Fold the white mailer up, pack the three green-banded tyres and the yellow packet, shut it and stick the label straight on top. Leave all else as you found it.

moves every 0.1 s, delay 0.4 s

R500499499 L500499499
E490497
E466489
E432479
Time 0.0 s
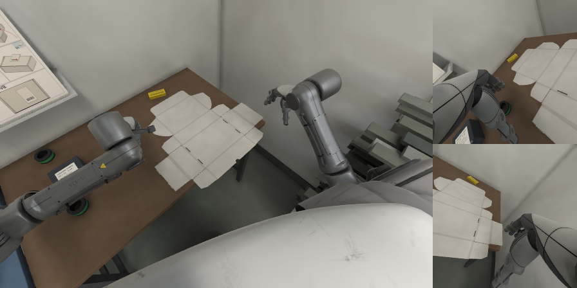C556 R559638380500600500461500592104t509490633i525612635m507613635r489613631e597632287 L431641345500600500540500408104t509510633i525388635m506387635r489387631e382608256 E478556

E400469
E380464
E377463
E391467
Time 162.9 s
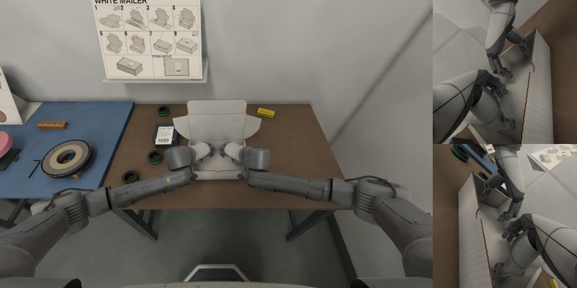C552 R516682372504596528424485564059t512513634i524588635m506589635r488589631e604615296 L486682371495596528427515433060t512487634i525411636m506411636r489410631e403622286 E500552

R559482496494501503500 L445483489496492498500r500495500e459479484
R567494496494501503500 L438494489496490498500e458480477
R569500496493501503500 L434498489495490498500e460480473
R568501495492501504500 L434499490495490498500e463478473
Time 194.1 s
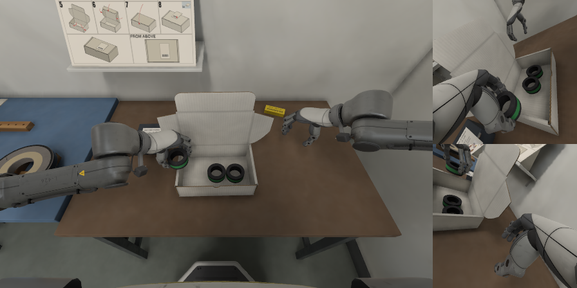C552 R569626358494600506429491569059t512513634i524588635m506589635r488589631e649545280 L472631337509599509429513430059t512487634i525413635m506411636r489417631e369593279 E500552

L499533499501471500500t500474495e535534480
L498526499501482501500t500473495e521520486
L497518498t500473495
L497509499t500473495
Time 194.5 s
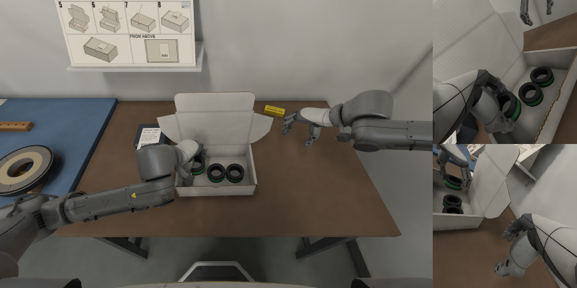C552 R569626358494600506429491569059t512513634i524588635m506589635r488589631e649545280 L483643338505599511464512407059t512487634i526413635m507411636r489417631e391619279 E500552

L498503499t500473495i498514498
Lt500473495
Lt500473495
Lt500473495
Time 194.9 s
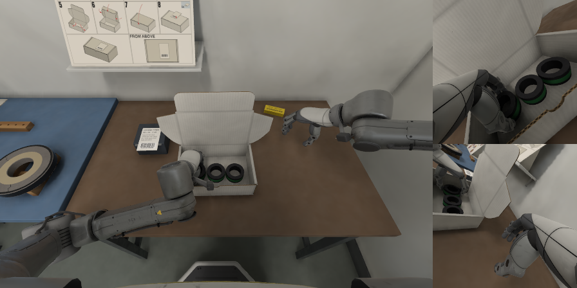C552 R569626358494600506429491569059t512513634i524588635m506589635r488589631e648545280 L483653338501599512491512401059t512487634i526413635m507411635r489417631e400629273 E500552

Lt500473495
Lt500473495
L498500499t500473495
Lt500473495
Lt500473495
Lt500473495
Lt500473495
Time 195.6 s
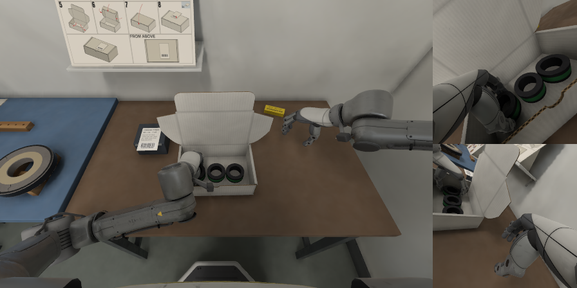C552 R569626358494600506429491569059t512513634i524588635m506589635r488589631e649545280 L483654338501599512490512401059t512487634i525413635m507411635r489417631e401629272 E500552

R499500503500502500500t499496500i500504500m500503500r500503500 Lt500486499i499507500m500505500r500501500
R499500510500505500500t499493500i500507500m500507500r500507500 L499499499t500501500i500501500m500501500r500501500
R499503523501511500500t499492500i500508500m500508500r500508500 Li500499500m500499500r500499500
R500506540501519500500
R501509553502525500500 L499494499t500499500i500499500m500499500r500498500
R501510561502529500500 L499487500500501500500t500501500i500499500m500499500r500498500
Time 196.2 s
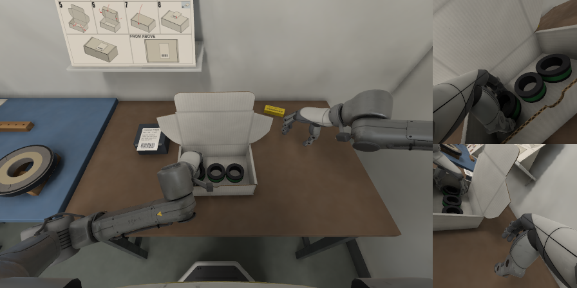C552 R569626359494600506429491570060t512513634i524589635m506589635r488589631e648545281 L482655338501599512490512401059t512487634i525413635m507411635r489417631e400629272 E500552

R500511564503532500500 L499478499500509499500t499504500i500495500m500495500r500495500
R500510565503533499500e463540540 L499471498500520499500t499508500i500492500m500492500r500489500
R500510565503532499500e456533543 L498466496500530500500t499509500i499490500m500490500r500486500
R500510566503532499500e449528544 L498465496500534500500t499509500i499490500m500490500r500486500
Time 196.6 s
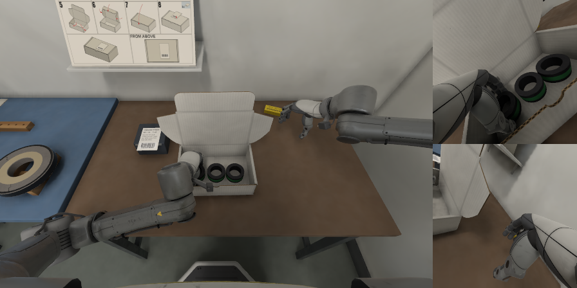C552 R569629375495600508448491585076t511505634i524597635m506597635r488598631e644556288 L482654338501599512490512401063t512489634i525411635m507409636r489416632e400629273 E500552

R500511562503530499500 L496464496499536499500t499509500i500490500m500490500r500488500
R500512557504528498500 L492464496499536499500i500493500r500492500
R500514542503521498500 L479468495499531499500m500498500
R500516521502511499500 L460477493499521499500e449433487
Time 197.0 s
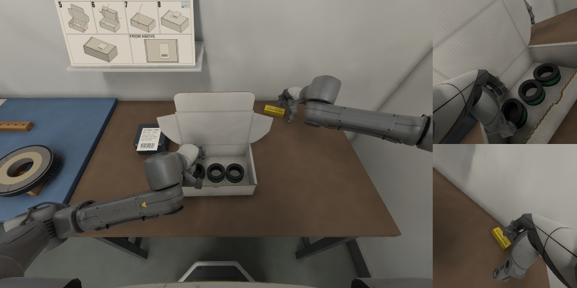C552 R570634402499599510492490599077t511505634i524597635m506598635r488598631e629571304 L482643337503599512465512407079t511497634i525403636m507401636r489404632e391620278 E500552

R501511506 L445487492499510499500e449438468
R501504499502501499500 L439494492
R500500498 L438499495499499500500
L439501500499497501500
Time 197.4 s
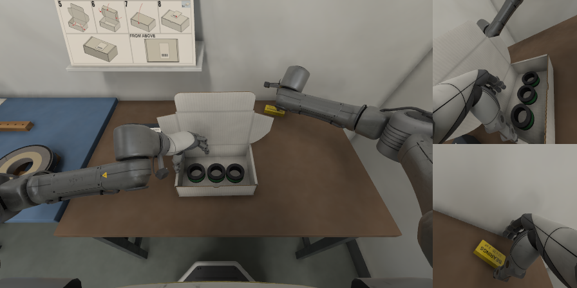C552 R570640425503599511529488595077t511505634i524597635m506598635r488598631e607580318 L479629335508599508425511435097t509505634i525392636m507391636r489392632e374596284 E500552

L444501512499495501500
L452499529499493501500
L462498541499492501500
L471497546499491501500
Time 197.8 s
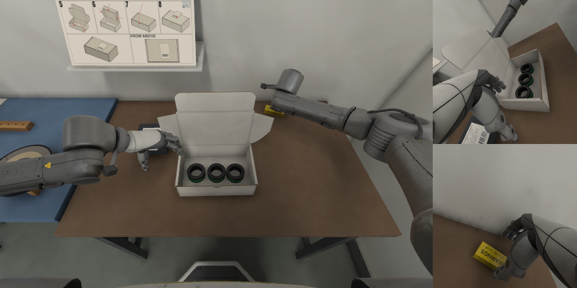C552 R570643428504599513533487594077t511505634i524597635m506598635r488598631e604582320 L455626332509599507420511441097t509506634i525392636m507392636r489392632e355572268 E500552

L479497540499493501500
L487497528500495501500
L494497515501497501500
hold
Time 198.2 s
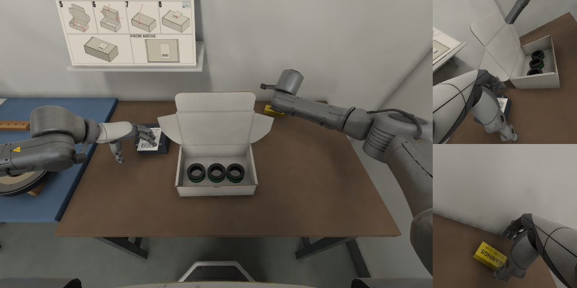C552 R570643428505599513533486594077t511505634i524597635m506598635r488598631e604582320 L434627343507600507425510434097t509506634i525392636m507392636r489392632e351558262 E500552

hold
hold
hold
hold
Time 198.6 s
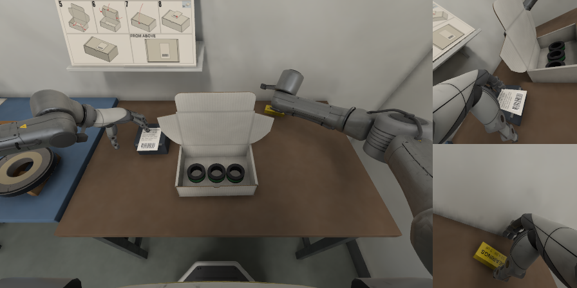C552 R570643428505599513533486594077t511505634i524597635m506598635r488598631e604582319 L427626355507600506431509429097t509506634i525392636m507392636r489392632e353558266 E500552

hold
R502499499 L502499499
hold
hold
hold
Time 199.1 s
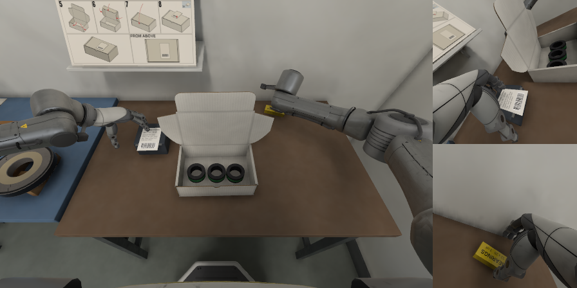C552 R570643428505599513533486594077t511505634i524597635m506598635r488598631e604582320 L427626356506600506431509428097t509506634i525392636m507392636r489392632e353558267 E500552

R500506499t501504500i500497500m500497500r500497500 L501499498
R500514499t501507500i500493500m500493500r500493500
R501522499t502510500i500490500m500490500r500490500
R501526499t502511500i500490500m500489500r500490500
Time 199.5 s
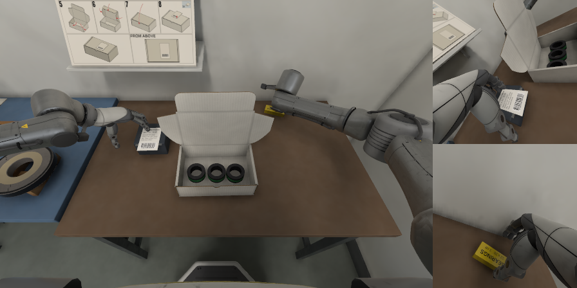C552 R571643428505599513533486594077t511505634i524597635m506598635r488598631e604582320 L427626356506600506431509428097t509506634i525392636m507392636r489392632e353559267 E500552

R501524499t502511500i500490500m500489500r500490500e488511501
R501518499t502510500i500490500m500489500r500489500
R500509498t501509500i500489500m500490500r500489500
R500503498t501509500i500495500m500495500r500495500
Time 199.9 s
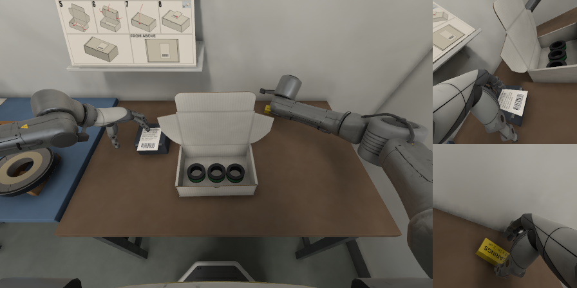C552 R571649428505599513533487594063t512511634i524590635m506591635r488591631e602585319 L427626355506600506431509428097t509506634i525392636m507392636r489392632e353559267 E500552

Rt499498500i500499500m500499500r500499500
Rt500509498i500494498m500497498r500498499
Rt501521494i499487496m500493497r500496499
Rt503530491i499483495m500491497r500495499
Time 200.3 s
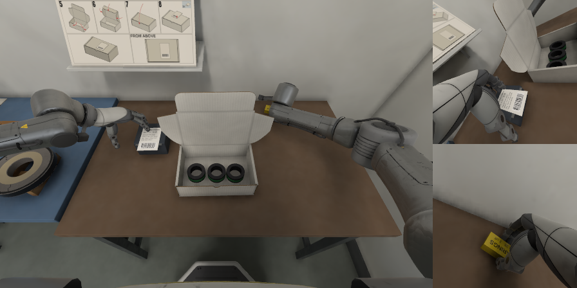C552 R571656428505599513533486594037t514524634i525577636m506577636r488577632e599588319 L427626356506600507431509428097t509506634i525392636m507392636r489392632e353559267 E500552

Rt502529491
Rt503530491i498483496m500491498
Rt502529491i498483496
Rt502529491
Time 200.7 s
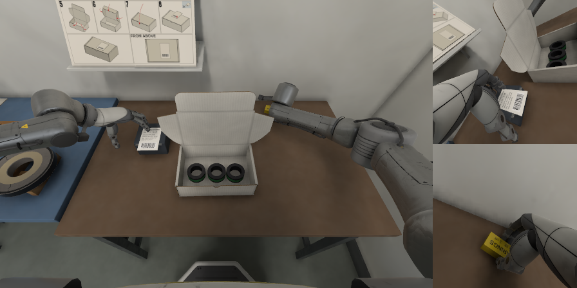C552 R571656428505599512533487594035t514525633i525575635m506576635r488576631e599588320 L427626356506600506431509428097t509506634i525392636m507392636r489392632e353559267 E500552

R502501499t502529491m500490497
R503494498t502529491
R506484496t502529491
R509468491501499500500t502530491
R512457481501498500500t502530491e533478491
R512459463500496500500t502530490e545477481
